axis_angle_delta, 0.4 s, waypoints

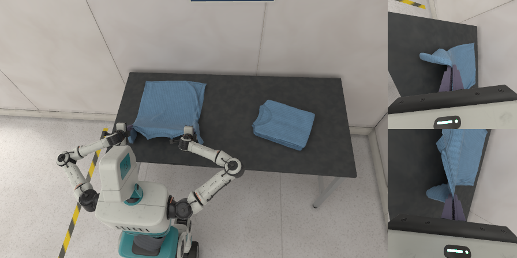R 566 -206 995, 71 0 -70, 70 0 71, 3. L 568 188 996, 72 0 -70, 70 0 72, 4. Base. Camera -326 -461 2553, 50 14 -86, 11 -99 -9

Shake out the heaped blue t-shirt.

right position: -6.2 0.0 -4.4; rotation: -0.03 1.00 0.01 5.6; gripper: 0.6
left position: -6.1 0.0 -4.4; rotation: 0.04 1.00 -0.01 5.3; gripper: 0.5
base: 0.0 0.0 0.0
